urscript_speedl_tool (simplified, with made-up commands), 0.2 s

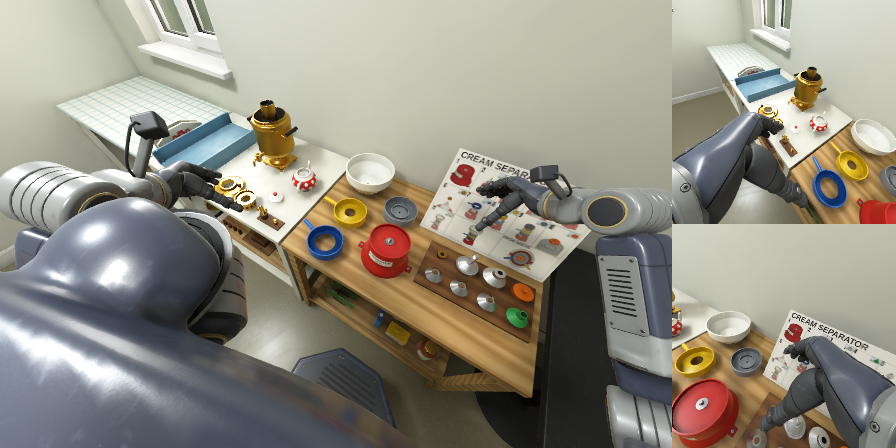R 352 411 355, -39 89 22, 36 -7 93, 96, tips 15 -12 123, 21 106 124, 4 106 125, -13 107 122, -28 104 102. L -226 327 325, 52 77 36, 62 -5 -78, 96, tips 15 12 123, 21 -106 124, 4 -106 125, -13 -107 122, -28 -104 102. Base. Head 32 53. Camera 709, 0 80 59, 100 0 0

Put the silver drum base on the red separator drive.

right: speedl(in_tool([-0.179, -0.041, 0.080, 0.11, -0.49, -0.13]), a=5)
right: rq_move(0)
right: set_thumb([0.000, 0.000, 0.000])
right: set_index([0.000, 0.000, 0.000])
right: set_middle([0.000, 0.000, 0.000])
right: set_ring([0.000, 0.000, 0.000])
right: set_little([0.000, 0.000, 0.000])
left: speedl(in_tool([0.000, 0.000, 0.000, 0.00, 0.00, 0.00]), a=5)
left: rq_move(0)
left: set_thumb([0.000, 0.000, 0.000])
left: set_index([0.000, 0.000, 0.000])
left: set_middle([0.000, 0.000, 0.000])
left: set_ring([0.000, 0.000, 0.000])
left: set_little([0.000, 0.000, 0.000])
set_base([0.000, 0.000, 0.00])
set_head([0.00, 0.00])
